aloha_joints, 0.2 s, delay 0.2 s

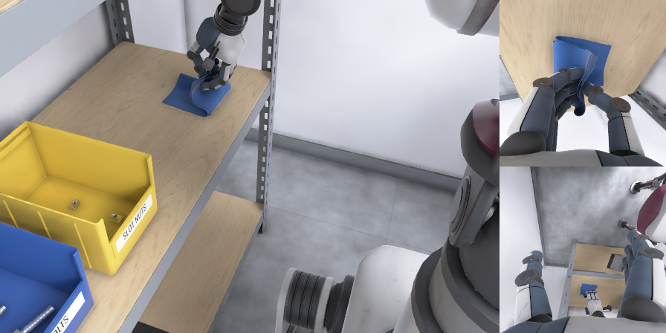R joints 111 -6 58 62 -64 -68 -133, 610 60 845, 0 0 -100, -98 -20 0, 126, tips 0 -75 145, 23 74 147, 0 74 147, -23 74 147. L joints 92 -8 -46 88 -63 22 -10, 504 525 632, 13 40 -91, -5 92 40, 0, tips 0 6 143, 23 -8 147, 0 -12 148, -23 -8 146. Torso joints 163. Camera -283 152 1185, 69 24 -69, 34 -94 2
[1.604, -0.148, -0.809, 1.534, -1.102, 0.385, -0.178, 0.00, 0.000, 0.006, 0.143, 0.023, -0.008, 0.147, 0.000, -0.012, 0.148, -0.023, -0.008, 0.146, 1.935, -0.101, 1.020, 1.074, -1.114, -1.180, -2.314, 1.00, 0.000, -0.075, 0.145, 0.023, 0.074, 0.147, 0.000, 0.074, 0.147, -0.023, 0.074, 0.147, 0.163]

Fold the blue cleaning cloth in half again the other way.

[1.619, -0.064, -0.794, 1.483, -1.204, 0.424, -0.152, 0.00, 0.000, 0.003, 0.142, 0.023, -0.008, 0.147, 0.000, -0.008, 0.147, -0.023, -0.008, 0.147, 1.935, -0.104, 1.020, 1.071, -1.113, -1.181, -2.315, 1.00, 0.000, -0.075, 0.145, 0.023, 0.074, 0.147, 0.000, 0.074, 0.147, -0.023, 0.074, 0.147, 0.163]
